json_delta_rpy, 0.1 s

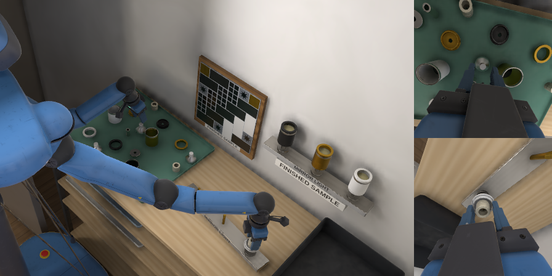R 478 -719 95, 0 0 -100, 62 79 0, 43. L 607 14 93, 29 0 -96, -1 -100 0, 38. Base. Camera -368 -1125 1573, 54 42 -73, 68 -73 8

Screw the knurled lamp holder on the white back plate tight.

{"right": {"position": {"x": 0.4, "y": -0.2, "z": 0.2}, "rotation": {"roll": 0.0, "pitch": 0.0, "yaw": 10.9}}}
